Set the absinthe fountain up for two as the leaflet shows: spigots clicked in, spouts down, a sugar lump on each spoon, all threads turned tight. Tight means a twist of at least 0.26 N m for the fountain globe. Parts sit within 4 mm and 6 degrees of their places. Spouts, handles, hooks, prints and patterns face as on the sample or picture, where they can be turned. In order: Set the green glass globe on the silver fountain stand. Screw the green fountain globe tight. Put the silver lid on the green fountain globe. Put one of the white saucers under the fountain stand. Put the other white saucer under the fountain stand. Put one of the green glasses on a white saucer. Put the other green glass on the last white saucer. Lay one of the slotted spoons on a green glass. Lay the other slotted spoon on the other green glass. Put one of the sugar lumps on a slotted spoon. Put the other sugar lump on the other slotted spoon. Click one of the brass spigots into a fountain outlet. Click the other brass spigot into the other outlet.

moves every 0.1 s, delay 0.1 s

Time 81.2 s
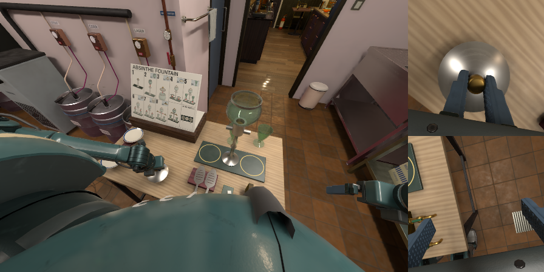C549 R605604280512594532594500465110e628541194 L443644327494596529599501517020e383554296 E520549

L522455508500506500500e503490507
L526454508500508500500e506492511
L528454508500509500500e508494513
L527453508500508500500e511495515
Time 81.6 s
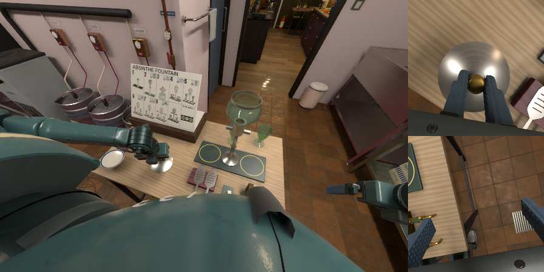C549 R605604280512594532594500465110e628541194 L452627330497596529600501508020e384550299 E520549

L527453507501508500500e513495517
L528454506501509500500e515494519
L528454506500509500500
L529454505500509500500
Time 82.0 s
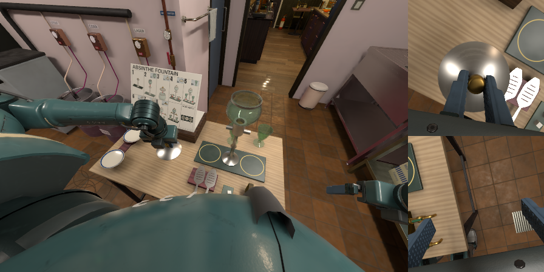C549 R605604280512594532594500465110e628541194 L464606333501595530600501495020e389548306 E520549

L529454504500510500500
L530454504500510500500
L531454503500511500500
Re500501500 L532455502500512500500e529481521
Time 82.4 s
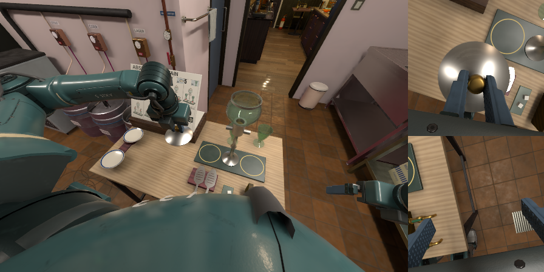C549 R605604280512594532594500465110e628542194 L478583334506596528598501478020e403543319 E520549

L533457502500512500500
L534458502500512500500
L537459501500514499500
L539462502500515499500e534474511
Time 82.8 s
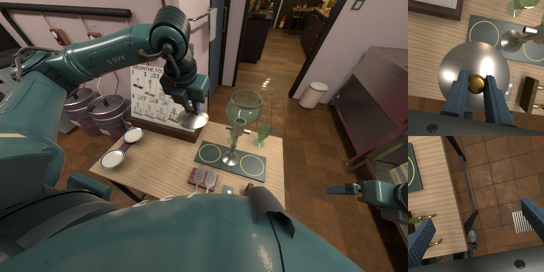C549 R605604280512594532594500465110e628541194 L491566335510596527592501462020e414536325 E520549

L542467504500516500500e535470508
R500500500 L544472506501516500500
L546481510501516499500
L545490513500515499500
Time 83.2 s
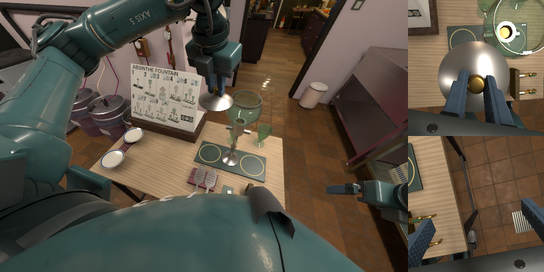C549 R605604280512594532594500465110e628541194 L512550337517596523579501438020e435524330 E520549

L539499514500513499500
L531504514501510499500
L520506511501506499500
L511506507
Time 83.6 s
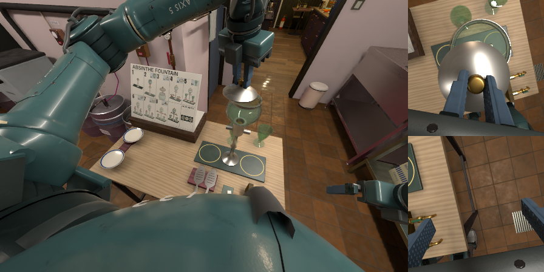C549 R605604280512594532594500465110e628542194 L526549342521596519567500426020e445524331 E520549

L504504503500501500500
hold
L499500500
hold
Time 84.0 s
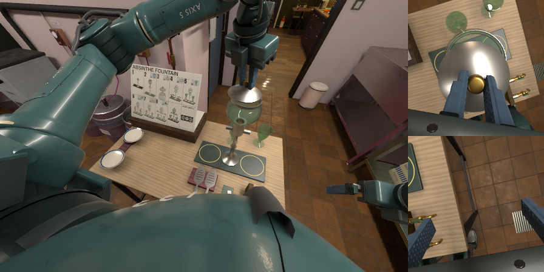C549 R605604280512594532594500465110e628541194 L530551344522596519565500424020e447525331 E520549

hold
hold
L503502502
L506504505
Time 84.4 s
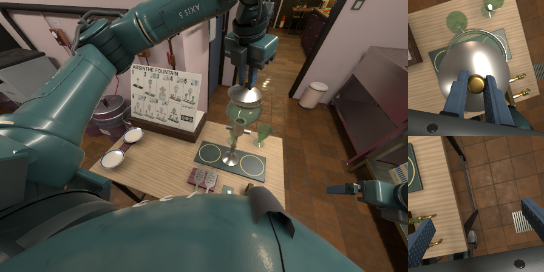C549 R605604280512594532594500465110e628541194 L530551344522596519565500424020e448525331 E520549

L509508507
L509510508
L506511506
L503510503
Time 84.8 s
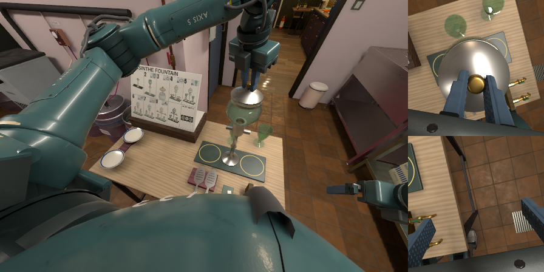C549 R605604280512594532594500465110e628541194 L533555347522596519565500424020e450527331 E520549

L501506500
L500503500500500500522
L500501500
hold
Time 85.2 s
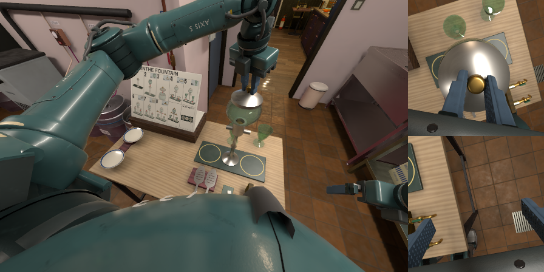C549 R605604280512594532594500465110e628541194 L534558347522596519565500424031e451528331 E520549

hold
hold
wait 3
L499498500
L498495499
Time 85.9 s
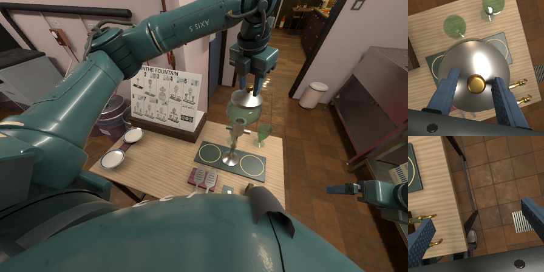C549 R605604280512594532594500465110e628541194 L534558347522596519565500424042e451528331 E520549

L497491498
L496488497500499500500
L491486496500498499500
L484486494499497498500
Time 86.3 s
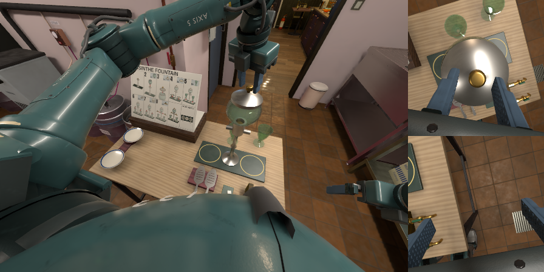C549 R605604280512594532594500465110e628541194 L532553346522596519566500425042e449526331 E520549

L476488493499495498500
L469491492499493497500
L463497491498491496500
L457502490498489495483
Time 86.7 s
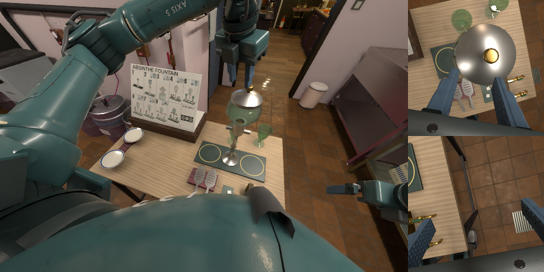C549 R605604280512594532594500465110e628541194 L520549343525595520572496431042e435526330 E520549

L452507489498488495500
L450511489497488494500
L450514489497488494500
L450516489498487494500
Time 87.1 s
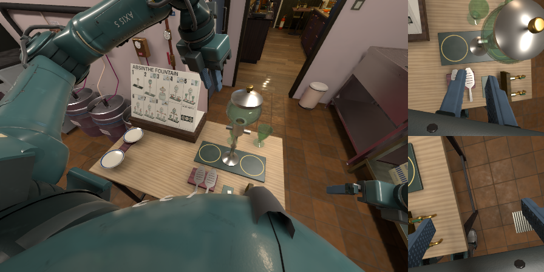C549 R605604280512594532594500465110e628541194 L499552338529593522583487445025e412532324 E520549

L451518490498487493500
L451519491498488493500
L451520491498489493500
L452521492498489493500
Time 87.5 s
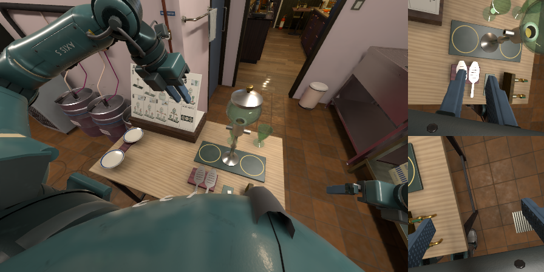C549 R605604280512594532594500465110e628541194 L480559335534591525589478460025e393537311 E520549

L452522493498488493500
L452522494498488493500
L452523494498489492500e474492423
L452523495498489492500
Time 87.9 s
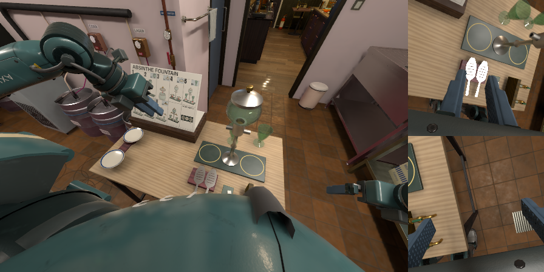C549 R605604280512594532594500465110e628541194 L457570331540587530591465479025e371535272 E520549

L452524496498489492500
L452525497498489492500
L453525498498490492500e502497451
L454526498498490492500e504504461
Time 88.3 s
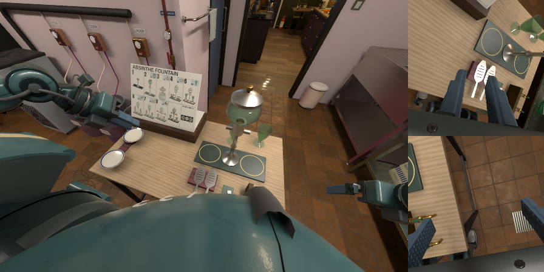C549 R605604280512594532594500465110e628542194 L436581329546582535588452495025e369533246 E520549

L454528498498490492500e505507470
L454529498498490492500e504508475
L455529499498491492500e503512482
L457530499498491492500e502514490
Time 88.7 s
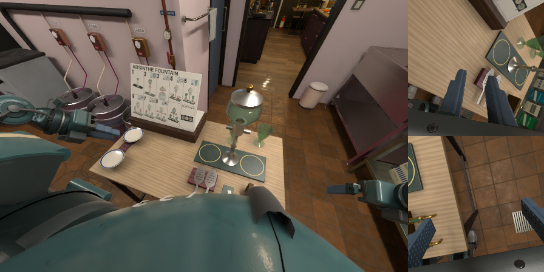C549 R605604280512594532594500465110e628542194 L418592329551577539581442507025e371536236 E520549

L457532500498491492500e502518495
L458532500498492492500e501520499
L459534500498492492500e501523502
L460535500497492493500e501523505
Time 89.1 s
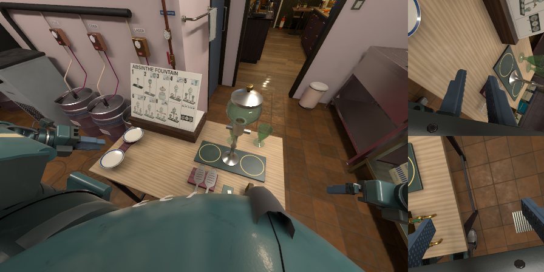C549 R605603280512594532594500465110e628541194 L400605329555570544571432519025e372543233 E520549

L462536499497493493500
L463538499498493493500
L464539500498493493500
L465539500497493493500
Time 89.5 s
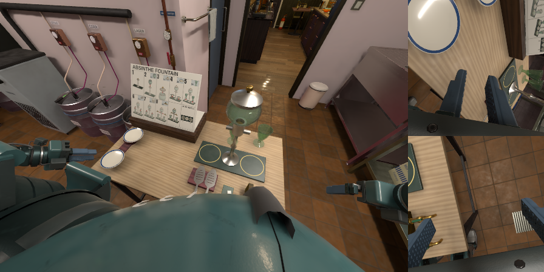C549 R605604280512594532594500465110e628541194 L381624328559564549558424530025e372557240 E520549

L469536500497494494500e505528523
L474533501498495495500e509531521
L480528501498496497500e511532519
L485522501498496498500e512530515
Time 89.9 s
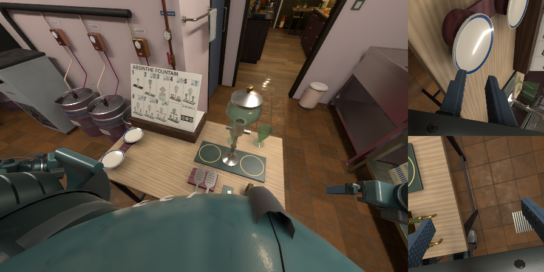C549 R605604280512594532594500465110e628541194 L370638329561560551549420536025e374567248 E520549

L491516501499497498500e511523512
L496510501e507514509
L499505501e503506504
hold
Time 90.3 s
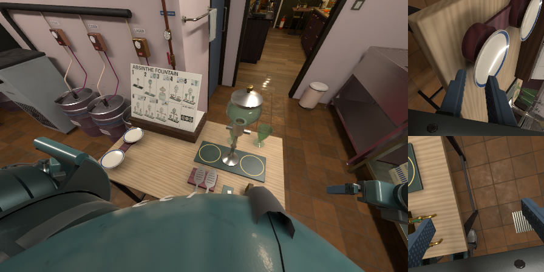C549 R605604280512594532594500465110e628542194 L366646329562559553544419538025e379578254 E520549

hold
hold
L502502502
L504504505
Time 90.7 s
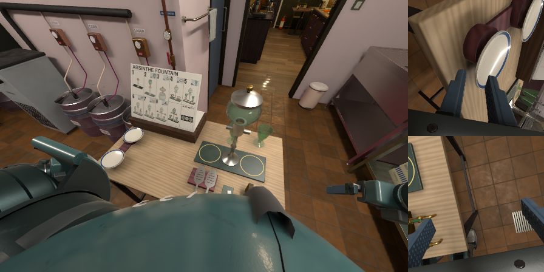C549 R605604280512594532594500465110e628541194 L366646330561559553545419538025e379578254 E520549

L508508507
L511510509
L512511510500500499500
L510510510
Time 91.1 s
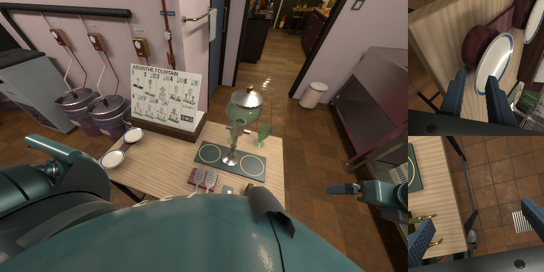C549 R605604280512594532594500465110e628541194 L371650334562559553544419538025e382582256 E520549

L507507506
L504504503
hold
hold
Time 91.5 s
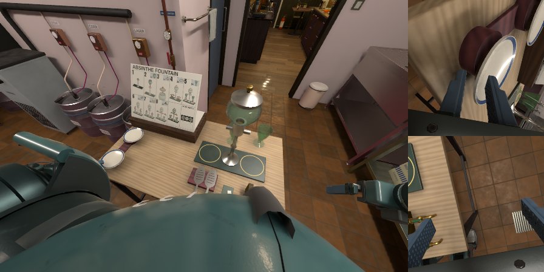C549 R605604280512594532594500465110e628541194 L373652336562558553544419538025e384585258 E520549

L500500500500500500475
Le502503499
hold
hold
L500501500
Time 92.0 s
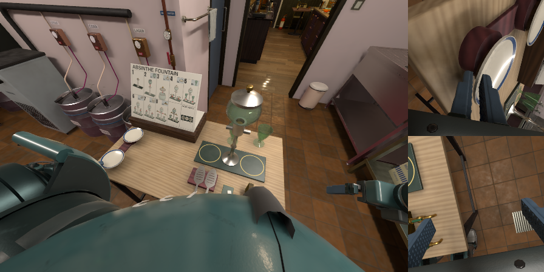C549 R605604280512594532594500465110e628541194 L373652336562558553544419538004e384585258 E520549

hold
hold
hold
L500498500
L501494499
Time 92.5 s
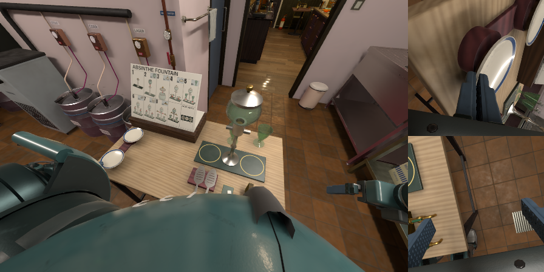C549 R605604280512594532594500465110e628541194 L373652336562558553544419538003e384585257 E520549

L506488499500501500500
L511483497500502500500
L518477495500504500500e497493477
L526472494500506500500e497491475
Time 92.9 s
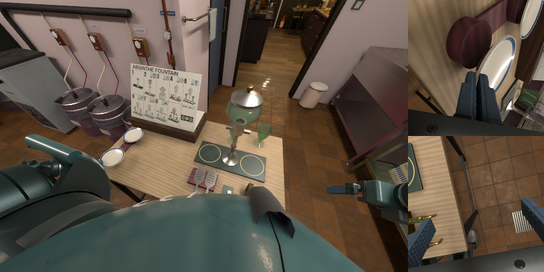C549 R605604280512594532594500465110e628541194 L376646335563559551545419538003e383583252 E520549

L534470493499507501500e496489475
L541470491499508500500
L545471491499510500500
L547472491499510500500
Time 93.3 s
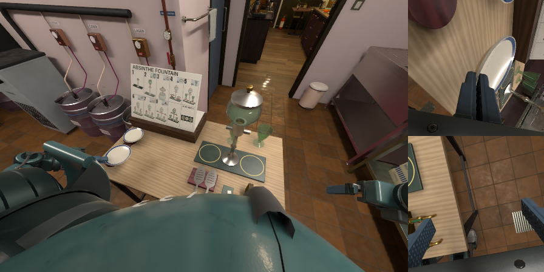C549 R605604280512594532594500465110e628542194 L394632330568561541551421533003e380577239 E520549

L548474491499510500500e497490489
L549476491500510500500e494486494
L550477493500509500500e490480500
L551479493499509500500e491483505
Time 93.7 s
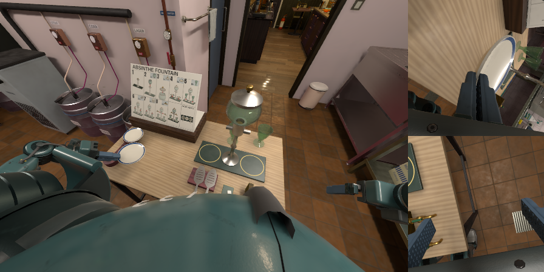C549 R605604280512594532594500465110e628541194 L413622327571562532556422527003e379572236 E520549

L551481493499509500500e494490509
L552483494499509500500e494492514
L552486494499509500500e493492520
L553488494499508500500e493491527
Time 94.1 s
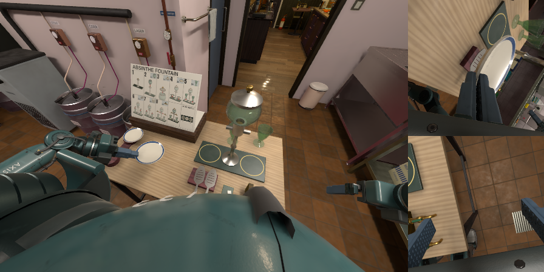C549 R605604280512594532594500465110e628542194 L438613324575564520561423519003e374565243 E520549

L553490495499508500500e489479538
L553493496500507500500e489464553
L553496496500507500500e494456565
L553498497500506500500e505456575
